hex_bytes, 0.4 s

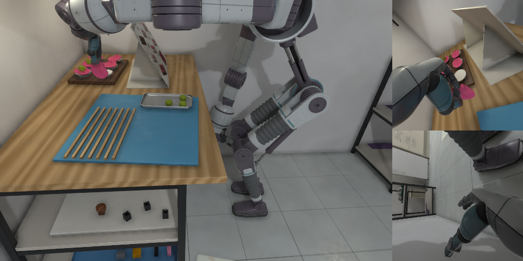R 403 1075 1569, 83 -1 56, 44 62 -65, 119, tips 21 -14 152, 30 130 154, 6 130 155. L -394 362 1053, 0 100 1, 18 1 -98, 0, tips 24 -45 133, 29 -64 136, 9 -56 78. Base. Camera 1306, 2 54 84, 100 -3 0

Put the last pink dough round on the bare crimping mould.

8008008008008008000008008008008008008008008008007FA43495F800800800FFF800800800800800800800800800800800800
